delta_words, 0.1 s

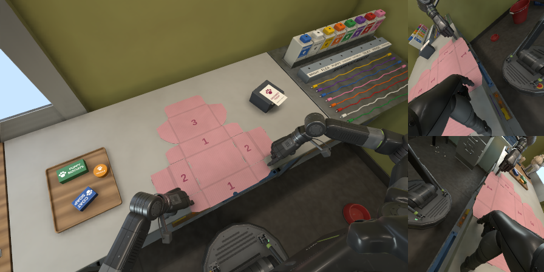R 363 840 370, 12 99 6, -90 13 -42, 69, tips 15 -12 123, 15 100 125, 6 43 74, -10 40 66, -22 39 60. L -62 839 153, -11 99 -5, -87 -12 -48, 72, tips 15 12 123, 15 -105 123, 6 -44 75, -10 -40 66, -21 -39 60. Base. Camera 859, 3 87 49, 100 -4 0

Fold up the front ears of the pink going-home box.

R left 3 up 5 near 1 tipaway 0 open 2t500500500i500508497m500500500r500500500l500500500 L left 1 down 7 near 1 tipnear 1 tipleft 1 open 1t500500500i500499500m500500500r500500500l501500499 B500500500
